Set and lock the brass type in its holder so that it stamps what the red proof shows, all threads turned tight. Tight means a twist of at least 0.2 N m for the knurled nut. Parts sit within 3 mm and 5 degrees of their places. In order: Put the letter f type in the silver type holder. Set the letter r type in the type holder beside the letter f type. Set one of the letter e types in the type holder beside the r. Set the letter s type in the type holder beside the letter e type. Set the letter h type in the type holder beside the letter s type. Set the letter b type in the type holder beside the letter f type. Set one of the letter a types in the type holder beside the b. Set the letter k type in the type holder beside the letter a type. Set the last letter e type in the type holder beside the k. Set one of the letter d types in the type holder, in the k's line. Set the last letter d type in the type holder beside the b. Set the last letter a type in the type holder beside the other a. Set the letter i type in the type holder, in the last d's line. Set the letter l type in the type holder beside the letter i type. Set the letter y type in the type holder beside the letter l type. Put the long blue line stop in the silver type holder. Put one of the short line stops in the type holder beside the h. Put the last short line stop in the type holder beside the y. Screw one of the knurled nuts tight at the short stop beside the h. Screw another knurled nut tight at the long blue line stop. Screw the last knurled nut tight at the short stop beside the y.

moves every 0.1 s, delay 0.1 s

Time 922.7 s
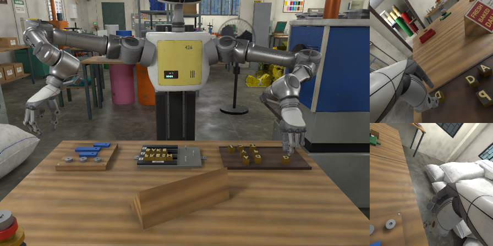C520 R380586471500600500431500428029t515528634i525573635m507573635r489544572e345511556 L589606470500600498495502600014t515470634i517428635m507453580r489457571e637544571

L501513501
L501509501
L500504501
hold
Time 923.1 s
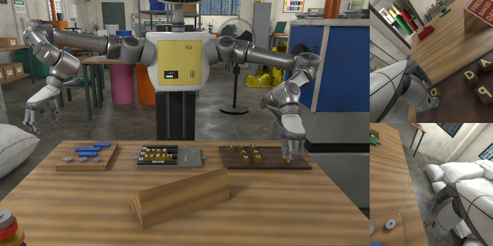C520 R380586471500600500431500428029t515528634i525573635m507573635r489544572e345511556 L589611470500600498494502600014t515471634i517428635m507453580r489457571e637546571

L500500501
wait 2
Lt500498500
Lt501495500i500504500
hold
Lt501495500i500504500
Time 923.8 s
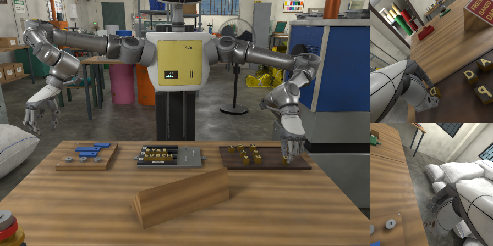C520 R380586471500600500431500428029t515528634i525573635m507573635r489544572e345511556 L589611470500600498494502600011t515468634i517429635m507453580r489457571e637546571

Lt500497499i500502499
Lt501492498i501507498m500500498r500500498
L500495501t501487496i502513496m500500496r500500497
L500489501t501486496i502514496r500500497
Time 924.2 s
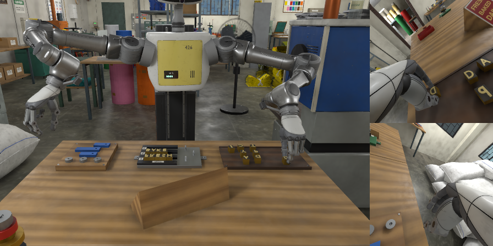C520 R380586471500600500431500428029t515528634i525573635m507573635r489544572e345511556 L589611470500600498494502600009t516466634i517430635m507453579r489457570e637546571

L498480501t501486496m500500497r500500497
L495474502t501487496m500500497r500500497
L489479503499500500500t501486496m500500497r500500497
L479489504t501487496m500500497r500499497
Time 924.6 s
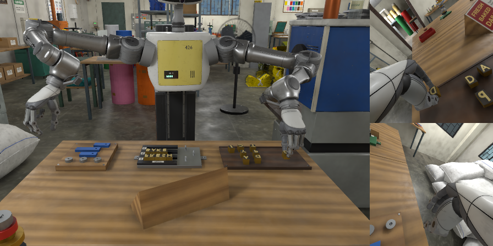C520 R380586471500600500431500428029t515528634i525573635m507573635r489544572e345511556 L588603471500600498494502600008t516466634i517431635m507452574r489457566e637542570

L458495506498500500500t501487496m500500497r500499497e490509482
L439495509498500500500t501487496m500500497r500499497e482516471
L429495511497500500500t501487496m500500497r500499497e476521465
L428495511497500500500t501487496m500499497e470522461
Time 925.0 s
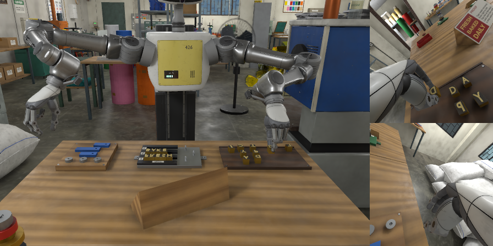C520 R380586471500600500431500428029t515528634i525573635m507573635r489544572e345511556 L564600473500600494494506600008t516466634i517431635m507452570r489455562e631548560

L428496511497500500500t501487496r500499499e465522459
L428497511498500500500t501487496r500498499e459521457
L429499511498500500500t501487496e453521458
L429501511498500500500t501487496e448521460
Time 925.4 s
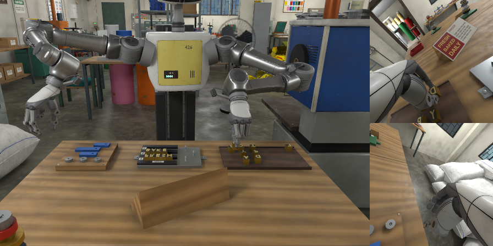C520 R380586471500600500431500428029t515528634i525573635m507573635r489544572e345511556 L533599477500600491493509599008t516466634i517431635m507451568r489453560e614557542

L429503511497501500500t501487496e444519463
L429503511497501501500t501487496e440518467
L431504511497500501500t501487496e438516472
L436504511t501487496e440513478
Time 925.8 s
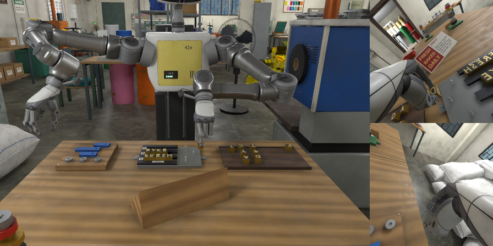C520 R380586471500600500431500428029t515528634i525573635m507573635r489544572e345511556 L506601480500599487494513599008t516466634i517431635m507451568r489453560e589565528

L453503509498500500500t501487496e454509486
L471501506t501487496e471505492
L488500503t501487496
Lt501487496
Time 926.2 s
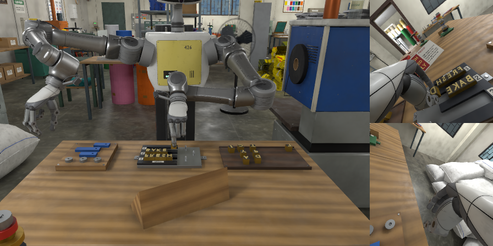C520 R380586471500600500431500428029t515528634i525573635m507573635r489544572e345511556 L488602483500599485493515599008t516466634i517431635m507451568r489453560e575567523

L501499501t501487496
Lt501487496
Lt501487496
Lt501487496
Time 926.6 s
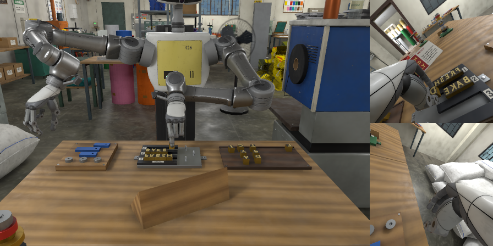C520 R380586471500600500431500428029t515528634i525573635m507573635r489544572e345511556 L488602483500599485494515599008t516466634i517431635m507451568r489453560e575567523

Lt501487496
L502499501t501487496
Lt501487496
Lt501487496
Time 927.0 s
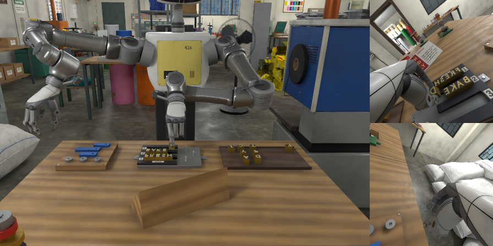C520 R380586471500600500431500428029t515528634i525573635m507573635r489544572e345511556 L488602483500599485494515599008t516466634i517431635m507451568r489453560e575567523

Lt500487496
Lt500487496
L501503501499500501500t500487496
L500511502498501502500t500487496
L500515503498501501500t500487496
L500510502t500487496
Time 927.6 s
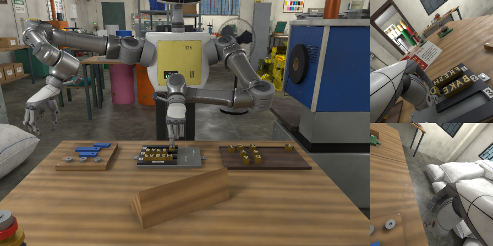C520 R380586471500600500431500428029t515528634i525573635m507573635r489544572e345511556 L488606483498599483494516598008t516466634i517431635m507451568r489453560e576570525

L500505502t500487496
L500502503t500487496
L500501502502500501500t500487496
L500500500505500501500t500487496
